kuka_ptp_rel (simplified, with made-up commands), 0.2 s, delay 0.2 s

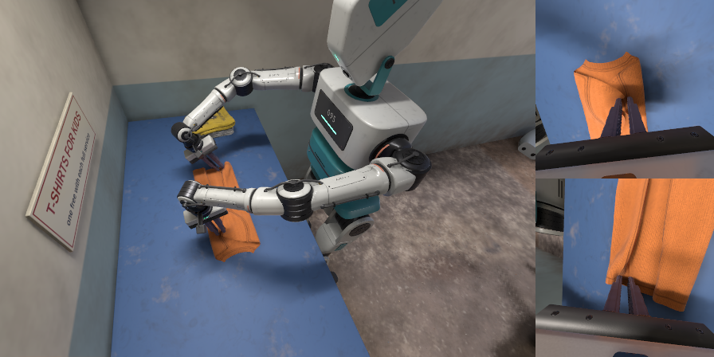R joints 84 23 -115 50 -65 93 -69, 472 -250 27, -48 -2 -88, 88 4 -48, 14. L joints 84 2 -112 40 113 -83 -53, 534 71 35, -25 -2 -97, 97 4 -25, 13. Torso joints 387. Base. Camera 570 532 858, -26 -60 -76, -94 32 8

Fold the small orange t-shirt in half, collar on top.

R: PTP_REL {A1 2.46, A2 2.85, A3 -1.81, A4 7.23, A5 -2.08, A6 -5.65, A7 3.63}
L: PTP_REL {A1 0.56, A2 0.43, A3 -0.41, A4 1.59, A5 -1.18, A6 1.65, A7 1.21}
